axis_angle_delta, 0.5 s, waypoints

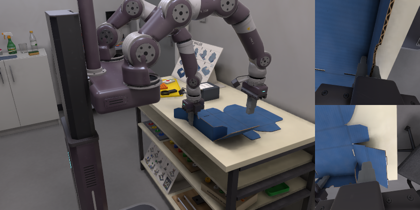R 514 -218 151, -1 9 -100, -1 -100 -9, 0. L 389 30 18, 1 7 -100, -100 2 -1, 7. Base. Camera -245 -1011 635, 37 84 -39, 91 -41 -4

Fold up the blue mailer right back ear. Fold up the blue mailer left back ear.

right position: 0.0 0.0 0.0; rotation: -0.32 -0.87 -0.38 0.1
left position: 0.2 0.0 0.0; rotation: -0.94 0.33 -0.13 0.1; gripper: 0.0
base: 0.0 0.0 0.0
